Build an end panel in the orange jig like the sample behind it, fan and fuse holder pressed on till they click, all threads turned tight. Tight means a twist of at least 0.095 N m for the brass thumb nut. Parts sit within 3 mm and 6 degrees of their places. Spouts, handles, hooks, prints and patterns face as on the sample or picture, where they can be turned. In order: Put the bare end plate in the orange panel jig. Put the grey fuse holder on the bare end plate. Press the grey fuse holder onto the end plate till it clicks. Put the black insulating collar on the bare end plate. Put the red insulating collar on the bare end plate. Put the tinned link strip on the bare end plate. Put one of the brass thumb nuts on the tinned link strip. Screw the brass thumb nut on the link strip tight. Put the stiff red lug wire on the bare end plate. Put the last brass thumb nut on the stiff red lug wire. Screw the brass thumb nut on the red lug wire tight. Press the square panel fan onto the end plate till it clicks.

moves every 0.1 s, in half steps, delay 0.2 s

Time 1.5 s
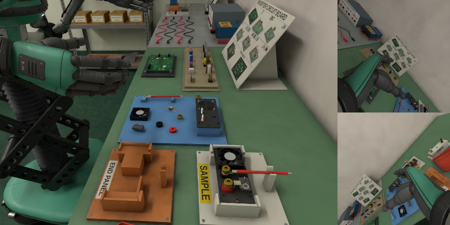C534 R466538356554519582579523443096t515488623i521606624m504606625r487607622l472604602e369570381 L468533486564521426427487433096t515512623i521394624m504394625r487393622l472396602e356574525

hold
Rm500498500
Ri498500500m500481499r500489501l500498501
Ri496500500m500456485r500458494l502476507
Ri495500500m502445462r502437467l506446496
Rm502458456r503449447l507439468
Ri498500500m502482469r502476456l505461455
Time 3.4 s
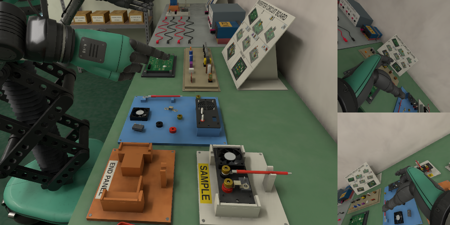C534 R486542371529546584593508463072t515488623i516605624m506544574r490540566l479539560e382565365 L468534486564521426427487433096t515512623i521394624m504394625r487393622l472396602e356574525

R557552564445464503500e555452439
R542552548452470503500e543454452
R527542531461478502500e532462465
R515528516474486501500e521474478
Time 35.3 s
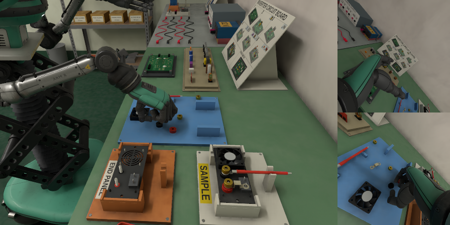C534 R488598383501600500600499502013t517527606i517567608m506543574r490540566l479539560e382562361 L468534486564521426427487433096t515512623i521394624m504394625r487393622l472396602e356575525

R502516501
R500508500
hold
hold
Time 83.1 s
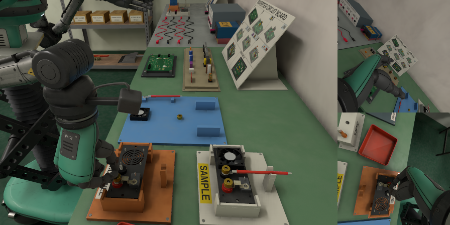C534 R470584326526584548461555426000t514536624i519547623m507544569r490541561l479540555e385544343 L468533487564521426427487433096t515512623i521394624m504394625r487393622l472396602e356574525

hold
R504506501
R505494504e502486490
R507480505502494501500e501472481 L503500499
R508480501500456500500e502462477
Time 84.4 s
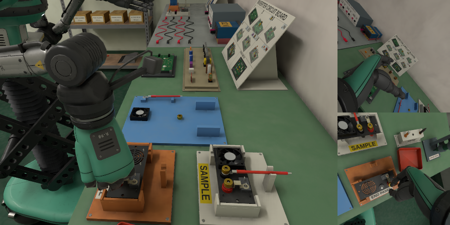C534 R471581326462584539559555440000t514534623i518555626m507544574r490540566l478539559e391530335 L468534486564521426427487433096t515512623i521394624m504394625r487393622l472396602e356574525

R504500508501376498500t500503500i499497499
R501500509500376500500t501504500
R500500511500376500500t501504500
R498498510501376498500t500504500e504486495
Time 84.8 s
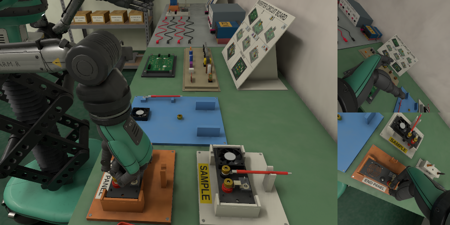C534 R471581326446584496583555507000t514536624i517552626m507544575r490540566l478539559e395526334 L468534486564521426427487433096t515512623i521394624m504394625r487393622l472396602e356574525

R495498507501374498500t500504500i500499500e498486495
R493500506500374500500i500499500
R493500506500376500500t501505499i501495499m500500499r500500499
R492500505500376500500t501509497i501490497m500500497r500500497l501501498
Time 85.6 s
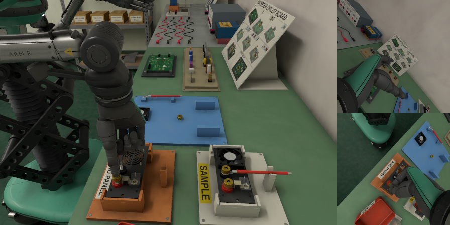C534 R471581327514584447479555581000t515541625i517551625m507544572r490540563l479540557e391524333 L468533486564521426427487433096t515512623i521394624m504394625r487393622l472396602e356574525

R493506495500380500500m500500497r500501498
R494514498499418502500i501496499
R495522502499470502500t501504499
R502520505500538500500t500504498
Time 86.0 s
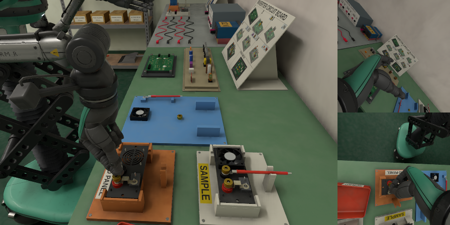C534 R471583327549584475426555539000t515541624i517551625m507544568r490541561l479540555e386524333 L468534486564521426427487433096t515512623i521394624m504394625r487393622l472396602e356574525

R509516505502590501500e522502499
R512512502502620501500i500502500e532500499
R513512500502626501500t501508498i500503501e534500500
R512510496502628501500i500504501
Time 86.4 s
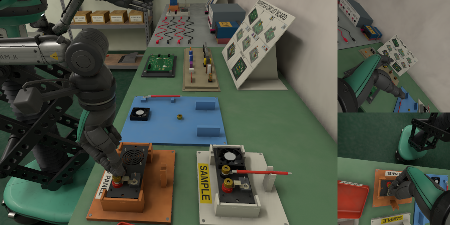C534 R471584328539584461442555560000t514535625i518545623m507544568r490541560l479540555e389524333 L468534487564521426427487433096t515512623i521394624m504394625r487393622l472396602e356575525

R511510493502628501500t501507498
R510510491502628501500
R506510489500628500500i500504501
R504510489500628500500e507506503
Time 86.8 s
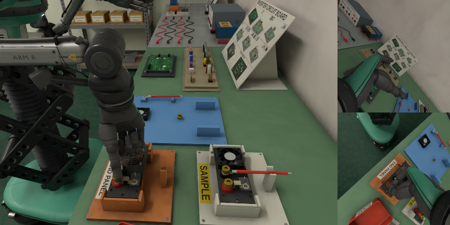C534 R472584328495584446508554583000t514536625i519546623m507544568r490541560l479540555e395524334 L468534487564521426427487433096t515512623i521394624m504394625r487393622l472396602e356574525

R502510488501628498500e501508503
R500508487501626498500t500506498e495510502
R498508489500628500500t500505498i500504502e490516505
R495510490502628501500i500505502e485520505
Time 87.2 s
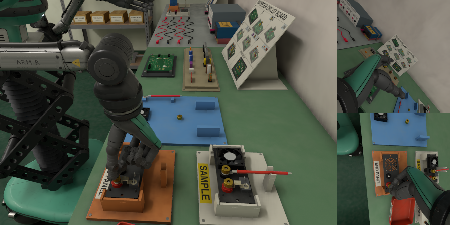C534 R472584326455584469569554547000t514536624i519546623m507544568r490541560l479540555e396525334 L468533486564521426427487433096t515512623i521394624m504394625r487393622l472396602e356574525

R493510491500628500500e480524508
R490508492500628500500e476526508
R489508494500628500500
R489508496500626500500e474522507
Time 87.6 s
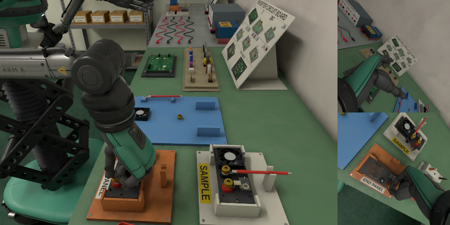C534 R471584326448584515581554477000t514536624i519546623m507544568r490541560l479540555e393529335 L468533486564521426427487433096t515512623i521394624m504394625r487393622l472396602e356574525

R490508498499626502500t500504499e473520509
R489508500501628503500i500505502e474526512
R489508502502628501500e477534517
R490510505500628500500e480538520
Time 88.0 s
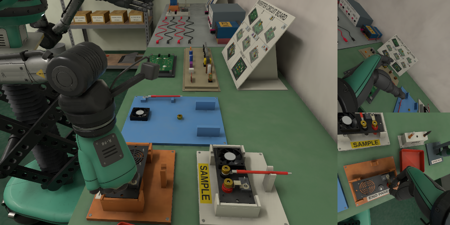C534 R470584326478584550535554424000t514536624i519547623m507544568r490541560l479540555e387534337 L468533486564521426427487433096t515512623i521394624m504394625r487393622l472396602e356574525

R493508508499622502500e488536521
R495508507501584503500
Ri500506502
hold
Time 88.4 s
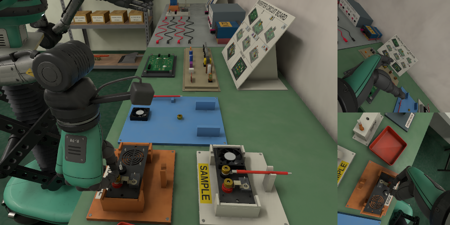C534 R470584327523584550467555423000t514536624i519547623m507544568r490541560l479540555e384541341 L468533487564521426427487433096t515512623i521394624m504394625r487393622l472396602e356574525

hold
hold
R506492502
R506480502500494500500
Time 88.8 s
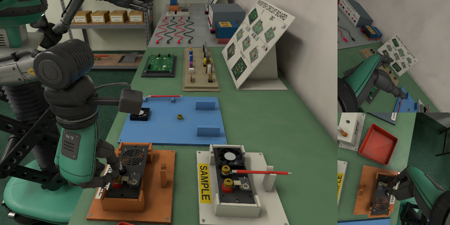C534 R470584327526584548461555426000t514536624i519547623m507544568r490541560l479540555e384541341 L468533487564521426427487433096t515512623i521394624m504394625r487393622l472396602e356574525

R509480499500454500500
R509490499500408500500t501506498i500495499
R510496497500382500500t500495501i498505502m500500507r500499506l500499505
R509500499500376500500t500497501i498502501e516460480
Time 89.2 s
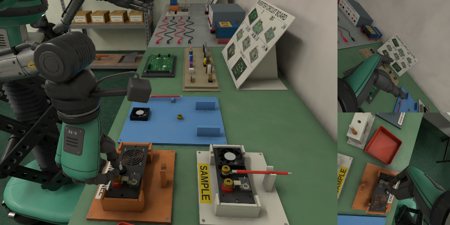C534 R471581327510584554486555418000t514540623i519552625m507544568r490541560l479540555e386538339 L468533486564521426427487433096t515512623i521394624m504394625r487393622l472396602e356574525

R508500501500376500500e520462482
R507500503498376499500i500499500e518466485
R507500503499376497500t501502500i500498500e521474489
R507498505501374498500e522476491
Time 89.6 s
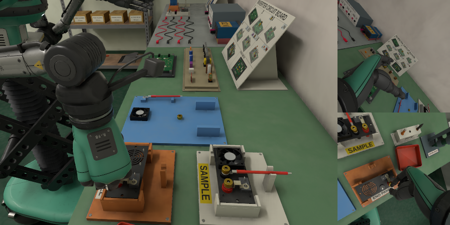C534 R470582327465583542553555436000t514537624i517554626m507544574r490540566l478539560e390531336 L468534486564521426427487433096t515512623i521394624m504394625r487393622l472396602e356574525

R504500508500374500500t501500500i500498499e520478492
R504498508500376500500t501504499i501494498m500500499r500500499l500500499
R501500509501376498500t501508497i501490496m500500497r500500497l501500497
R501498509501376498500t501510497i501489496
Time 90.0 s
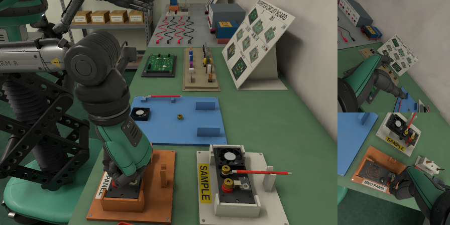C534 R471582326445583500583555500000t515538624i517551625m507544574r490540566l478539559e394526334 L468534486564521426427487433096t515512623i521394624m504394625r487393622l472396602e356575525

R497500509501376498500t501506498i501494498m500500497r500500497l501501497e506486496
R495500509500376500500t501501500i501499500m500500497r500500497l501501497
R493500506500376500500m500500497r500500497
R493500506500376500500i500498499m500500497r500501498l500501498
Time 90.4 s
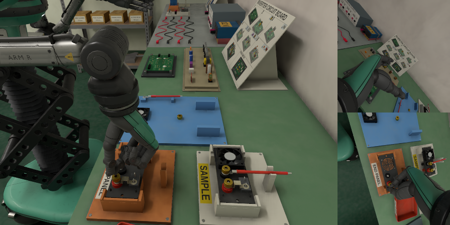C534 R471582326460584463561554558000t514539623i517550625m507544571r490540563l479539556e395524334 L468533486564521426427487433096t515512623i521394624m504394625r487393622l472396602e356574525

R492500504500376500500l499501500
R491500501500374500500t500502499e477496498
R490502498500374500500r499501500e480492497
R490502498500376500500e477494498
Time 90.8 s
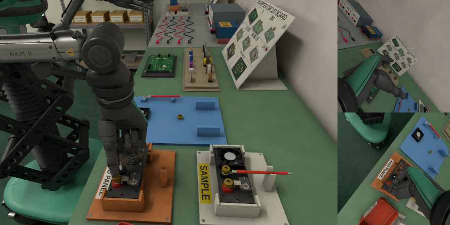C534 R471582327510584446486555583000t515539624i517551625m507544568r491541560l478541554e392524333 L468534486564521426427487433096t515512623i521394624m504394625r487393622l472396602e356574525

R493504497500376500500e477500500
R493508497500384500500e479494499
R494516498499424502500e487496500
R497520501499476502500m500500501
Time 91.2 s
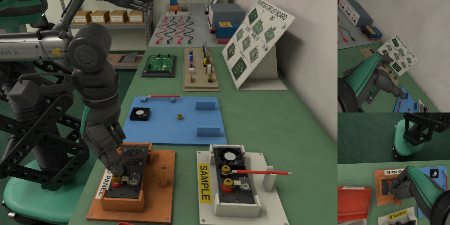C534 R471582327544584468433555550000t515539624i517550625m507544568r490541560l478541555e388523333 L468534486564521426427487433096t515512623i521394624m504394625r487393622l472396602e356574525

R502518505500542500500
R509514505502594501500
R512510502502622501500e530504500
R513510500502628501500e530502500
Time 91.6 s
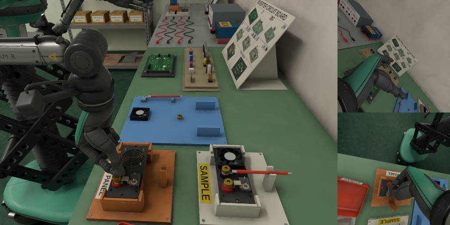C534 R471584328542584464437555555000t514535624i518545623m507544568r490541560l478541555e388523333 L468533487564521426427487433096t515512623i521394624m504394625r487393622l472396602e355574525

R511510498502628501500t501505499i499504502e530500500
R510508495502626501500e525500501
R509508493502626501500i500505502e518504503
R508510490500628500500t501505498e514506503
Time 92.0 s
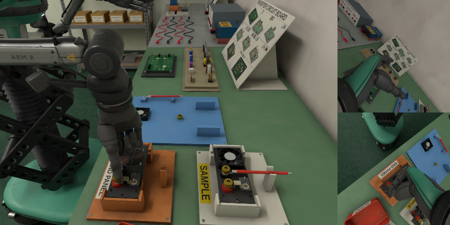C534 R472584328500584446501554584000t514534625i518544623m507544568r490541560l478541555e394523333 L468534487564521426427487433096t515512623i521394624m504394625r487393622l472396602e356574525

R506510489500628500500i500506501e507506503
R502508488500628500500e501508503
R500508487501628498500e494516504
R498506489501628498500e488516504
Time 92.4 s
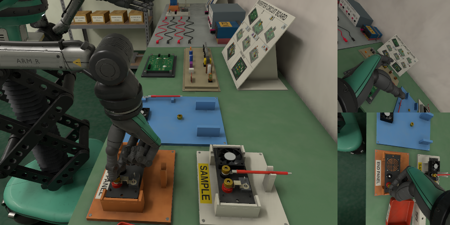C534 R472585326458584465564555553000t514535624i519545622m507544568r490541560l478541555e396524334 L468534486564521426427487433096t515512623i521394624m504394625r487393622l472396602e356574525

R495506490500628500500
R493508489500628500500t501503499
R493508491500628500500i500505502
R489508494500628500500e474526507
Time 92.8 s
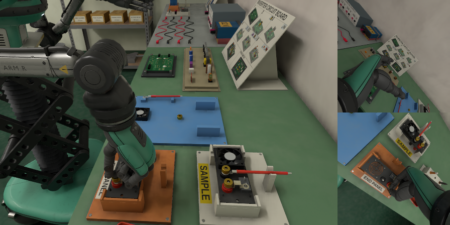C534 R471585326447584510583554485000t514535624i519546622m507544568r490541560l478541555e394527335 L468533486564521426427487433096t515512623i521394624m504394625r487393622l472396602e356574525

R489506496500626500500e473526509
R488506498501626503500t500503499e472526511
R489506502502628501500
R490508505499628502500
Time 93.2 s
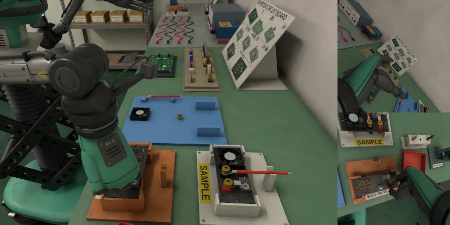C534 R470585326474584548542555427000t514535623i519546622m507544568r490541560l478541555e388532336 L468533486564521426427487433096t515512623i521394624m504394625r487393622l472396602e356574525

R492508505499628502500
R493506508501620503500e488536521
R496506505502578501500e493522512
R501508503502534501500
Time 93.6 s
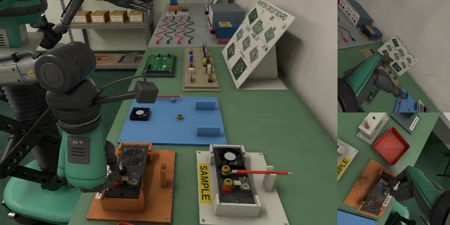C534 R470585327519584551472555421000t514535623i519546622m507544568r490541560l478541555e384540341 L468533487564521426427487433096t515512623i521394624m504394625r487393622l472396602e356574525

hold
hold
R502506501
hold
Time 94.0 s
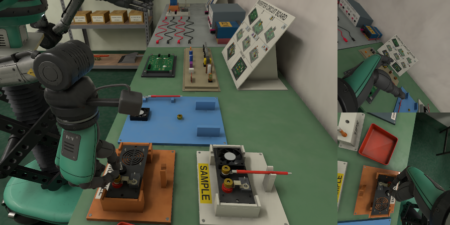C534 R470585327526583549461555426000t514535623i519546622m507544568r490541560l478541555e384541341 L468533487564521426427487433096t515512623i521394624m504394625r487393622l472396602e356575525

hold
R504498501
R505482504499500502500
R506478500499470502500
R507484498500424500500t501505499i500499500l501499500
R508496496500390500500t501509498i500493498m500500499r500500499l501500499
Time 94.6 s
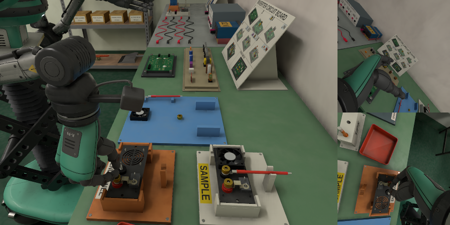C534 R470582327522584550466555424000t514537623i519551624m507544568r490541560l478541555e385540340 L468534486564521426427487433096t515512623i521394624m504394625r487393622l472396602e356575525

R510500497500378500500t502509498i501492497m500500497r500501498l501500498e513462481
R509500499500376500500t501503500i500496499r500501497e520462482
R510498502501374498500t501500500i499500500m500500497l500501498e518466485
R507500505499374497500t500498501i498504501m500500508r500498508l500498506e519472488
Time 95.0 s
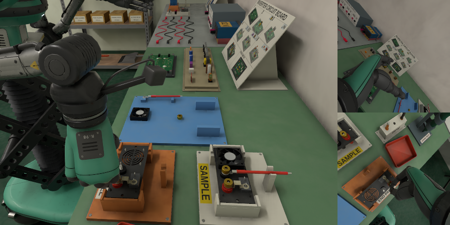C534 R470582327485583553523555420000t514540623i519549624m507544567r490542559l479541553e387535338 L468533486564521426427487433096t515512623i521394624m504394625r487393622l472396602e356574525

R506500507499376497500t500499501i499503501r500498508
R504500506500376500500
R504498506500376500500t501501500
R504498508501376498500t501503500i500499500
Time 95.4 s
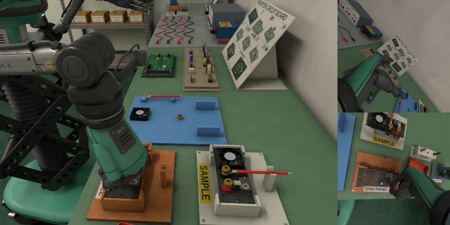C534 R470582326448584517580555475000t514538624i517553626m507544573r490540565l478539559e393527335 L468534486564521426427487433096t515512623i521394624m504394625r487393622l472396602e356574525

R500500511501376498500e508482495
R498500510500374500500i500498500e504482495
R497500509500374500500t500499500e501486496
R495500507500376500500t501504499i501493498m500500499r500500499e496496499
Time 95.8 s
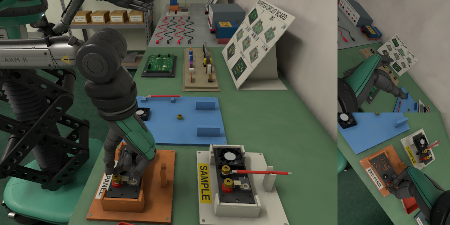C534 R471582326454584471571554545000t515540624i517553626m507544574r490540566l478539559e395524334 L468534486564521426427487433096t515512623i521394624m504394625r487393622l472396602e356574525

R493500506500376500500t501510497i501488496m500500497r500500497l501501498e490496498
R492500504500376500500t502512496i502488495l501501497e485500499
R490498503500376500500t501505499i501496499m500500497r500500497
R489500500502376501500t501504499i501497499m500500497r500500497l500500498
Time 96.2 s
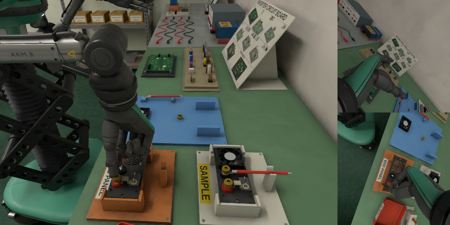C534 R472582327493584446511555583000t514540624i517550625m507544572r490540563l479539557e393523333 L468533486564521426427487433096t515512623i521394624m504394625r487393622l472396602e356574525

R492502499502376501500m500500497l500500498e477496498
R493506497500376500500r500501498l500501498e477494498
R493506495500376500500t500503499i500499499r500501500l500501500e477492498
R493512497500406500500m500500502r500501501l500500501e481494499
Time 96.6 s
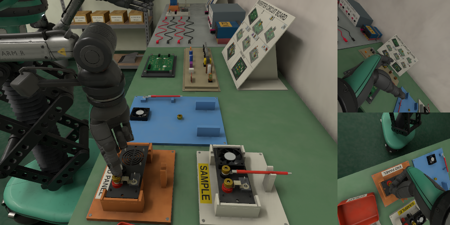C534 R471582327537584460444554562000t514539625i518550625m507544568r490540561l479540555e389523333 L468534486564521426427487433096t515512623i521394624m504394625r487393622l472396602e356575525

R494520500500452500500i500500499r500500502l501499502
R499520504500516500500i500501500m500500503r500499503l501499502
R507516505499576502500t501505499m500500502l500500502
R511512504501614503500t501506498m500500502r500500502
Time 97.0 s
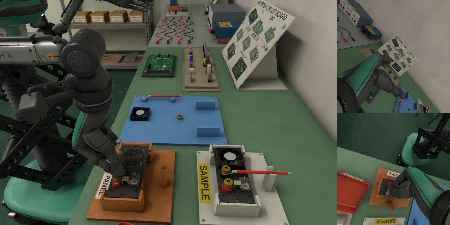C534 R470584328550583476425555538000t514536625i518545624m507544570r490541562l479539556e386523333 L468533487564521426427487433096t515512623i521394624m504394625r487393622l472396602e355574525

R515510501502626501500i500506502l500500501e530502500
R513510499502628501500t501506498e528498500
R513510494500628500500t501507498i500506501
R512510492500628500500t501507498m500500499r500500499
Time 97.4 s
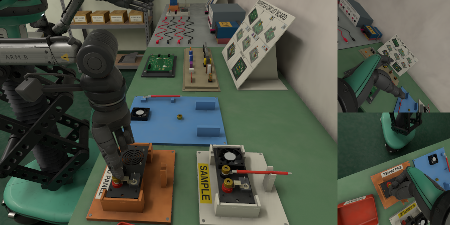C534 R471585328522584450467554577000t514535625i518545623m507544572r490541564l478540558e390523333 L468534487564521426427487433096t515512623i521394624m504394625r487393622l472396602e355574525

R511510489500628500500i500506501l500500499
R507508488502628501500i500506501m500500498r500500498e512504502
R503508486502628501500i500506501e504504501
R500508487500626500500i500507501l501500499e495508502
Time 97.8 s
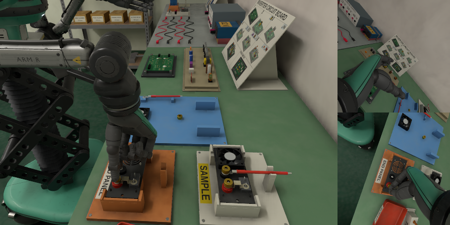C534 R472585327475584451538555575000t513535625i519544623m507544571r490541564l478539557e395523334 L468534487564521426427487433096t515512623i521394624m504394625r487393622l472396602e356574525

R499508487500626500500i500507501e492514504
R496508488500628500500i500507501e485518505
R493508489500628500500t501506498i500507501m500500499e481522506
R490508492500628500500i500507501e476524506
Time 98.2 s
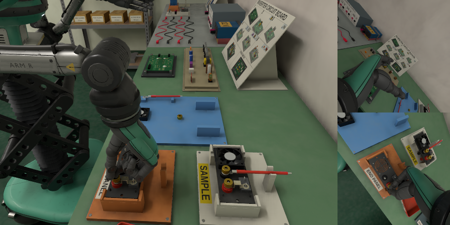C534 R472585326446584494583554511000t513535625i519544623m507544570r490540562l479539556e395525334 L468533486564521426427487433096t515512623i521394624m504394625r487393622l472396602e356574525

R489510494500628500500t500506498i500507501r500501499e474526507
R488508498499628502500i500507501l500501499
R487508500501626503500i500507501m500500499
R489508502502626501500i501507501r500500499
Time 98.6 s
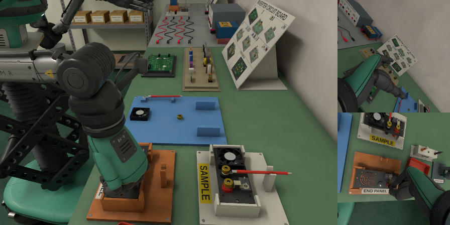C534 R471585325461584538561554443000t513535624i519545623m507544569r490541562l479540556e390530335 L468533486564521426427487433096t515512623i521394624m504394625r487393622l472396602e356574525

R490510505500628500500i501507501l500500499e475534516
R491510507499628502500t501505498i501507501e478532518
R492508510501626503500i500507501e486536520
R497508509502596501500i500508501e493532519
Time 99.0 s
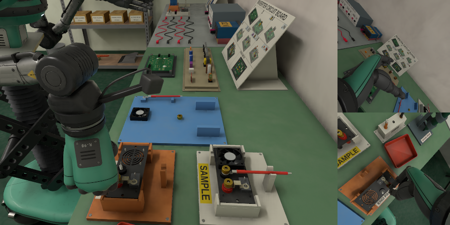C534 R470585326504584554496554416000t513535624i519545623m507544568r490541561l479540555e385537339 L468533486564521426427487433096t515512623i521394624m504394625r487393622l472396602e356574525

R502510507502550501500e498518510
R505510504
hold
Rt500503499
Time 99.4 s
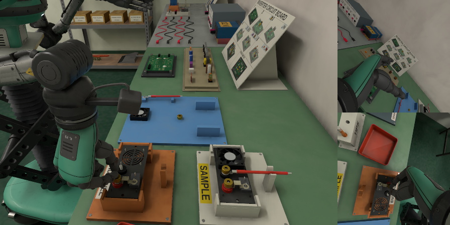C534 R469585326526584548461555426000t513537623i519547623m507544568r490541561l479540555e384541341 L468533486564521426427487433096t515512623i521394624m504394625r487393622l472396602e356574525

hold
R506508502500502500500
R506500502
R507486505
R509480503500476500500
R511484500500428500500t501507499i500496499
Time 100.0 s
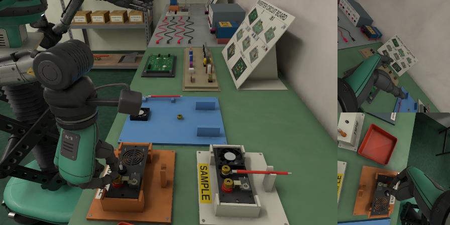C534 R470584327526584548461555426000t513538623i519550623m507544568r490541561l479540555e384541341 L468533486564521426427487433096t515512623i521394624m504394625r487393622l472396602e356574525

R510494497500392500500t502510498i501490497m500500498r499501498l500501499
R508498496500378500500m500500497r499500497l500501498e514460480
R509500499500376500500t501501500i499499500m500500497r500501497
R508500501500374500500t500493501i497506501m500500508r500499507l501498506
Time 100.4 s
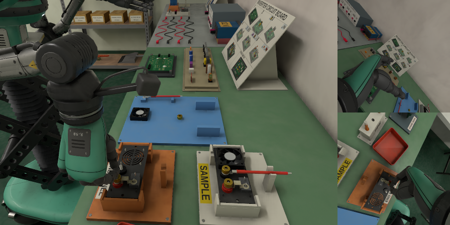C534 R471582327498584555503555417000t513542623i520550624m507544567r490542560l478541554e387535338 L468533486564521426427487433096t515512623i521394624m504394625r487393622l472396602e356574525

R507500503501376498500t500496501i497504501
R507498505499376497500e517472489
R506498507499376497500
R505500508498374499500t501501500i500498500
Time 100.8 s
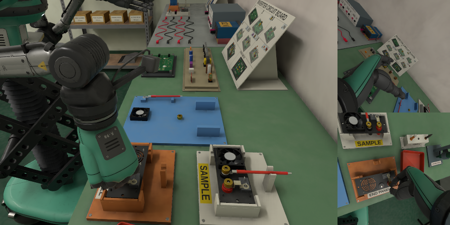C534 R470582326460583539560555442000t513538624i518554625m507543572r490540564l479539558e390530336 L468534486564521426427487433096t515512623i521394624m504394625r487393622l472396602e356574525

R503500510500376500500t501502501
R501500509500376500500i500498500
R499500508500376500500t501503500e506484496
R497500507500374500500t501502499i500497499m500500499e501486496
